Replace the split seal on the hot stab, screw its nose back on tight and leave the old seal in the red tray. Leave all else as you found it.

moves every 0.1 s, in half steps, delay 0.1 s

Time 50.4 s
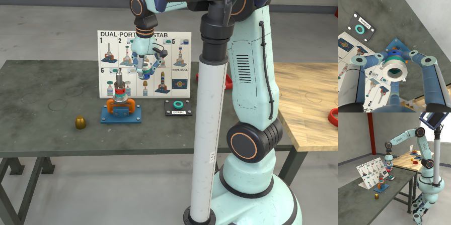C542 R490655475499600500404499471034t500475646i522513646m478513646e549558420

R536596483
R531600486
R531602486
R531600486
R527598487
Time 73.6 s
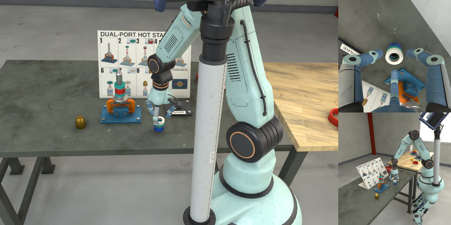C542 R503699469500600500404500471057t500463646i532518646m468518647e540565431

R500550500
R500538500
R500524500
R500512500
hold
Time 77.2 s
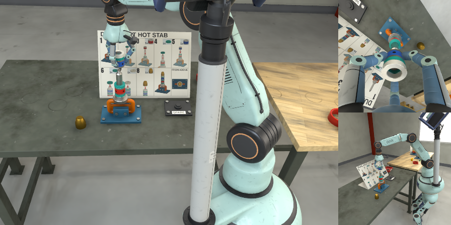C542 R462647488501600500404500471034t500475646i522513646m478512646e529572434

R500506500
hold
hold
hold
R500510500
R500520500
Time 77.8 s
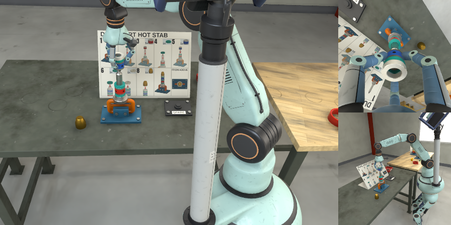C542 R462649488500600500404500471034t500475646i522513646m478512646e528572434

R500526500
R500528500
R501536498
R501546498
R500548500
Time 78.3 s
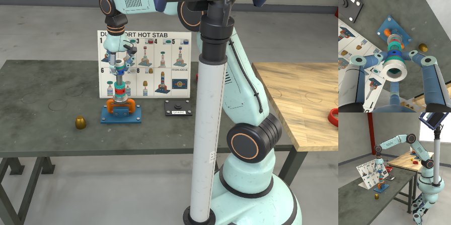C542 R462658488500600500404500471034t500475646i522513646m478512646e527574435

R500546500
R500532500
R500518500
R500508500
hold
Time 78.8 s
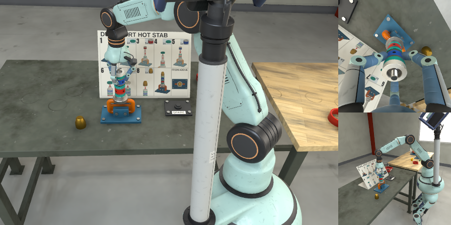C542 R462668488500600500404500471034t500475646i522513646m478512646e525575437

hold
Rt500512495i485491493m515490492
R500498500t500500499i499500500m501500500
Rt500498500i502501500m498501500
R500496500t500496500i503502500m497502500
R500486500t500491500i508505500m492505500
R500474500t500490500i509505500m491505500
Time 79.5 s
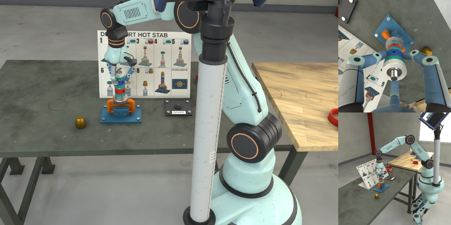C542 R461666488500600500404500471045t500469646i526515646m474515646e526575437

R500456500t500494500i506503500m494504500
R500438500t500499500
R499428498t500500501
R495428496
R480446490
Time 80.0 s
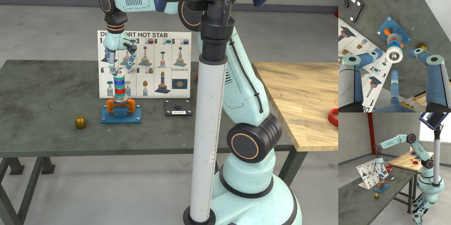C542 R461650488500600500404500471058t500463647i532518646m468519646e528572434

R462466481
R440486470
R424500462
R413518456
R413538456
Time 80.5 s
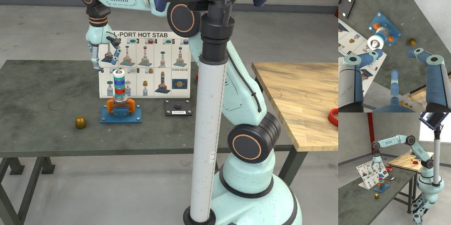C542 R447646480500600500404500471058t500463647i532518646m468519646e521577433

R422562461
R437582467
R449598475
R456608479
R466610482
